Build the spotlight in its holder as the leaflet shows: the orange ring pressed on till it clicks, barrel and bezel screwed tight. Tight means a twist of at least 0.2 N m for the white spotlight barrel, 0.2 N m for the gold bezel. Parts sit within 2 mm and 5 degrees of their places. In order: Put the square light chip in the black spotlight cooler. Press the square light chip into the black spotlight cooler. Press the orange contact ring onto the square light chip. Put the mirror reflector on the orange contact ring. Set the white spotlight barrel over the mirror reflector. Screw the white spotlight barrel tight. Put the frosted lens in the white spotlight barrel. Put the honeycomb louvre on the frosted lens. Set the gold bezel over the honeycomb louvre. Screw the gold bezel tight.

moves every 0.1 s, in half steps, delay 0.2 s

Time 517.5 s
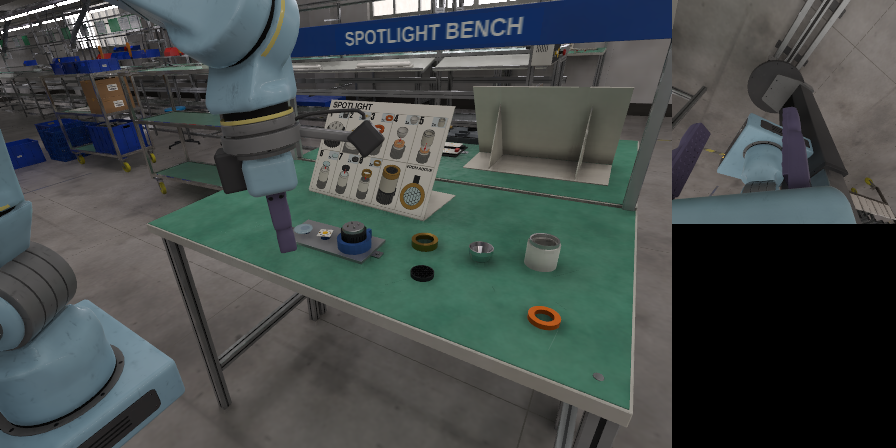C527 R484548331507600495519494402072e405470348

hold
B500495500
B500484500
B500469500
B500456500
B500448500
B500448500
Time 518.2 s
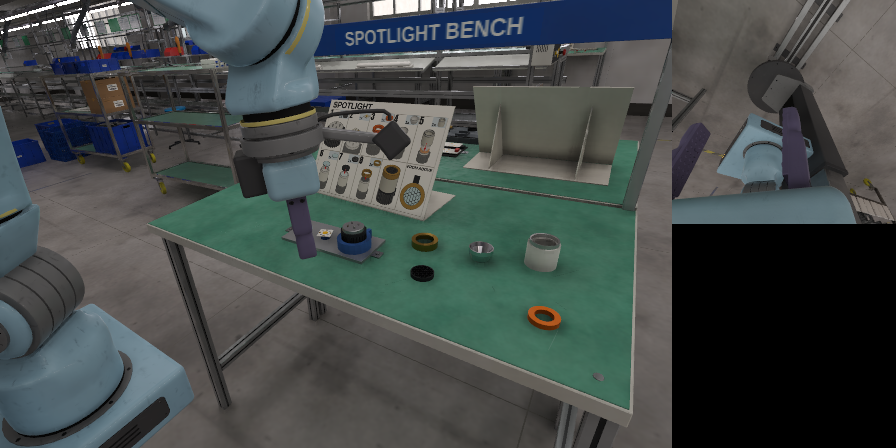C527 R492548326508600495519494402072e410470344

B500453500
B499463500
B499477500
hold
hold
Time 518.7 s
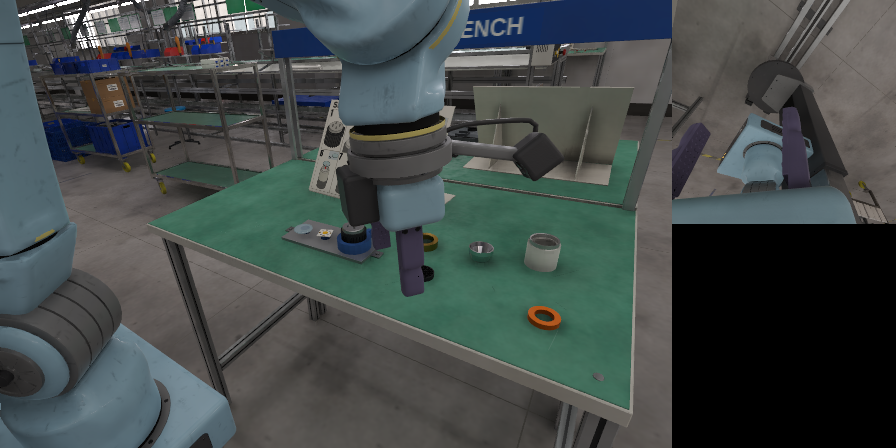C527 R512548311507600496519494402072e431470328

hold
hold
hold
hold
hold
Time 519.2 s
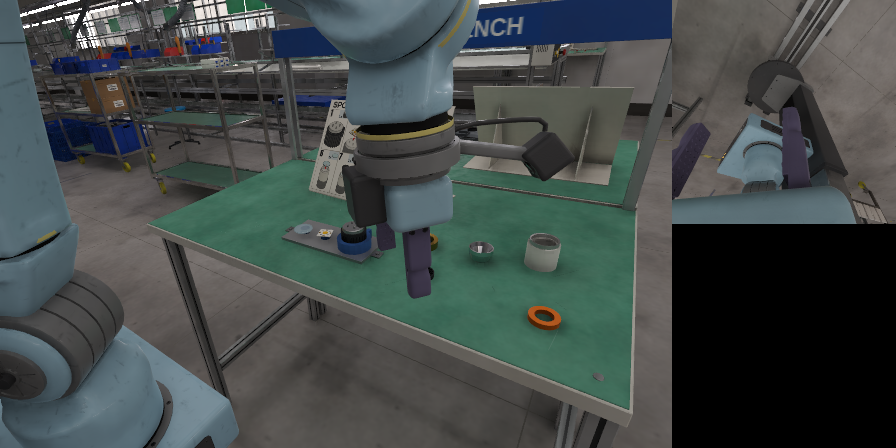C527 R512548311508600495519494402072e433470327

hold
R500500500500498500500
R502502500498496500500
R504504501498494498500
R508504501498488498500
R508504501496484499500
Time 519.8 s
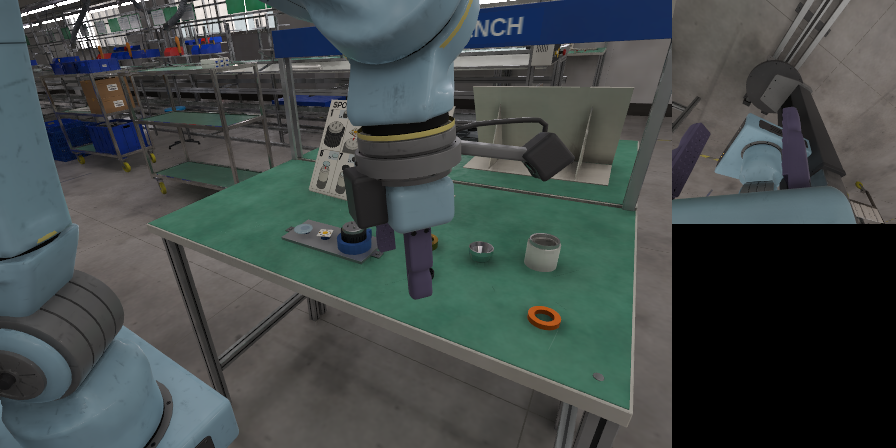C527 R513548311508600495521493403072e433470327

R511506502494482499500
R513508504494478499500
R517510503491474498500
R519510503491470498500
R519510505489468498500
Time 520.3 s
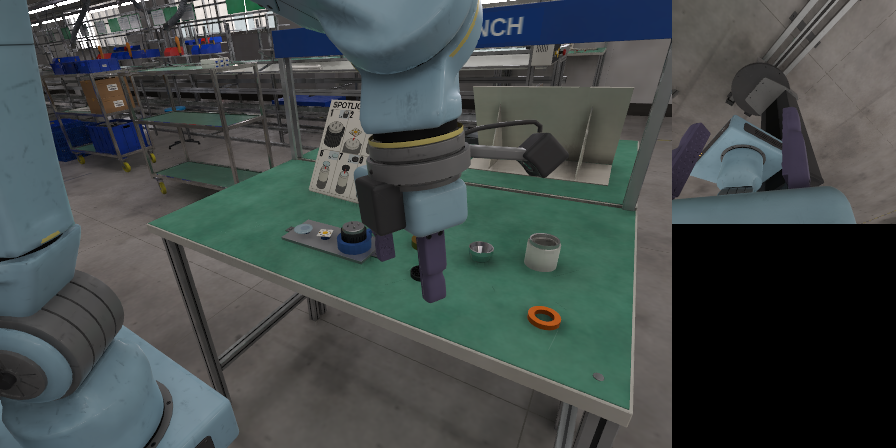C527 R516551311511599491540487409072e435470328

R521512504489464498500e512504512
R523514506487460498500e515504514
R526514509486458499500e516504511
R528512509484454499500e516504511
R528512511483450497500e514504512
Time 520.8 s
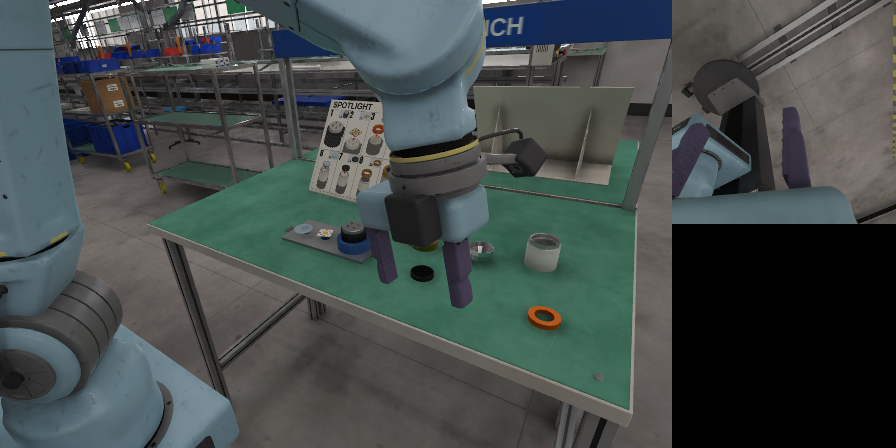C527 R523554313517597485569477431072e439471330

R529514515481448497500e517504513
R532516517480446500500e519506515
R534514520480444500500e519506517
R535514524478440500500e518506519
R534514528476438500500e516506521
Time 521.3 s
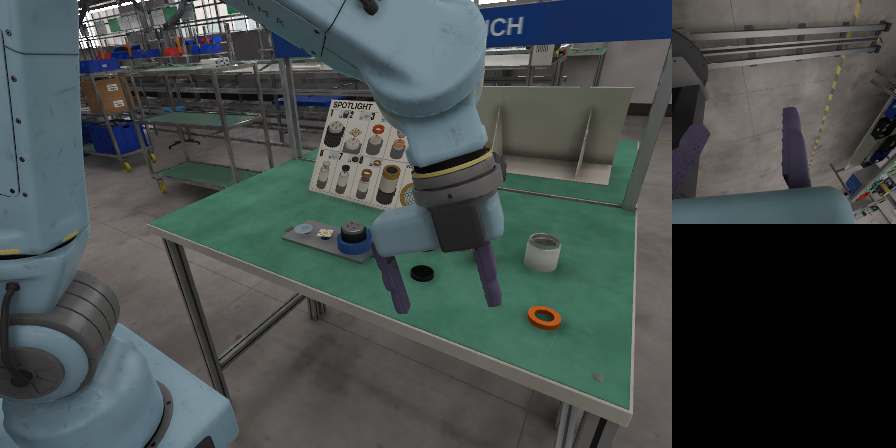C527 R531558317528594479592468479072e444473334

R536514532471434499500e517508523
R537514534471434499500e517508523
R536512538469432500500e517508525
R534512542467432500500e515510528
R533512549465430500500e514510532
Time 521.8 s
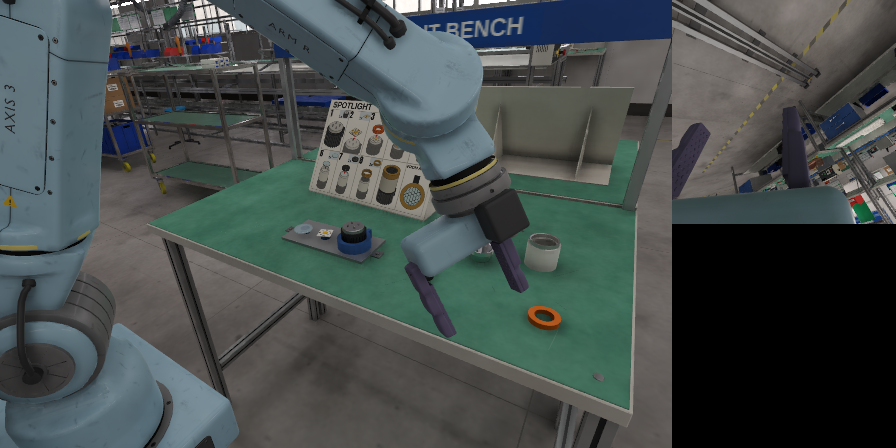C527 R540561325541588477587470539072e448474339

R532512551463430499500e512510534
R531512555461428499500e510510535
R527512560459426499500e511512537
R526510564459426497500e507512537
R523510569458426495500e505512540
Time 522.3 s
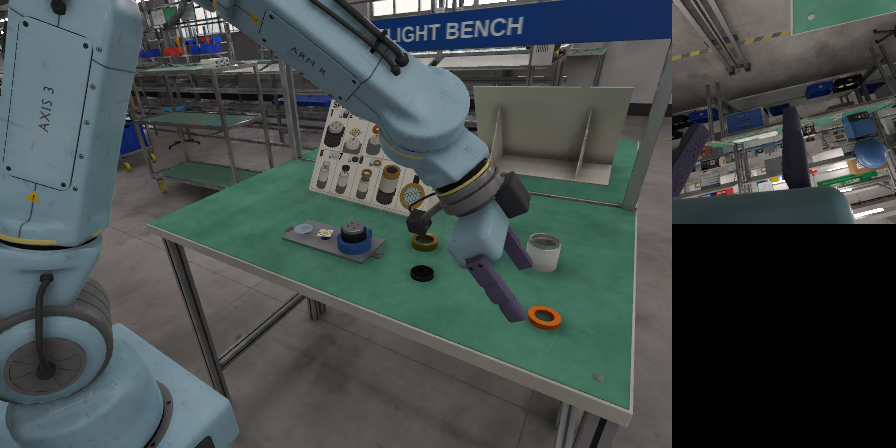C527 R549565341558580482533497594072e452478349

R519510572456426494500e503512540
R514512577454426494500e502514542
R509510580454424492500e500514543
R507510580453426490500e498514543
R501510581453428488500
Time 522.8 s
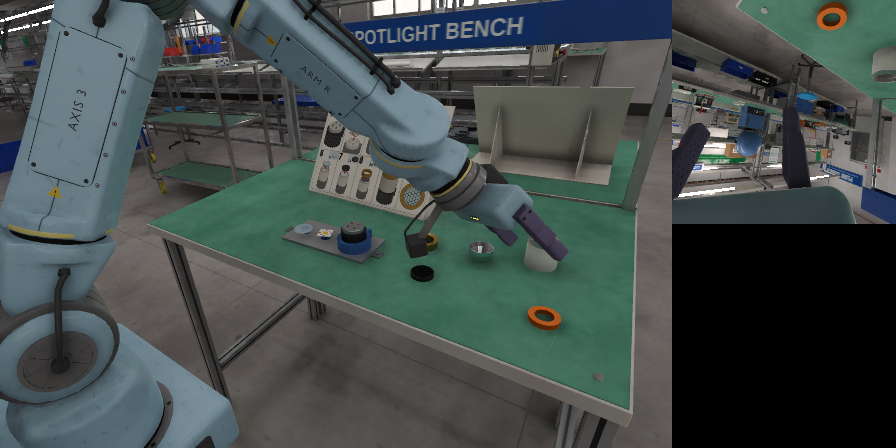C527 R554568359569572495471534589072e454481358

R495510584453426486500
R490510587455426486500e491514540
R485510586454428484500e489514541
R481510585456430480500e488516543
R477512584456432480500e485516541
